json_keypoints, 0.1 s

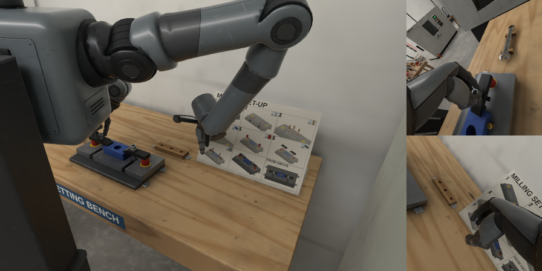R 361 -341 139, 0 0 -100, 100 0 0, 35, tips 17 21 123, 26 72 124, 6 72 124, -13 40 66. L 450 90 110, 0 0 -100, 39 -92 0, 11, tips 17 -33 123, 25 -60 124, 6 -60 125, -14 -43 56. Base. Camera -446 -421 637, 87 9 -49, 11 -99 2
{"right": {"points": [360.7, -340.7, 259.4, 333.4, -341.1, 139.4, 388.2, -341.2, 139.4], "thumb": [16.6, 20.8, 123.3], "index": [25.8, 72.1, 124.2], "middle": [5.6, 72.1, 124.3], "ring": [-13.1, 39.9, 66.3]}, "left": {"points": [450.7, 90.5, 230.1, 456.3, 76.2, 110.1, 444.4, 104.3, 110.0], "thumb": [17.4, -32.6, 123.4], "index": [24.6, -59.7, 124.4], "middle": [5.6, -59.6, 124.7], "ring": [-13.6, -42.8, 56.1]}, "base": [0.0, 0.0, 0.000]}

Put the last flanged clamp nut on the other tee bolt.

{"right": {"points": [361.3, -340.4, 259.2, 333.8, -340.8, 139.2, 388.8, -340.9, 139.2], "thumb": [16.7, 20.7, 123.3], "index": [25.9, 71.6, 124.1], "middle": [5.6, 72.8, 124.3], "ring": [-13.2, 39.9, 66.0]}, "left": {"points": [449.8, 90.4, 230.9, 452.7, 80.9, 110.9, 446.2, 99.8, 111.0], "thumb": [19.3, -57.1, 114.2], "index": [23.7, -48.0, 120.3], "middle": [5.6, -46.7, 118.7], "ring": [-13.4, -42.4, 56.4]}, "base": [0.1, 0.0, 0.000]}
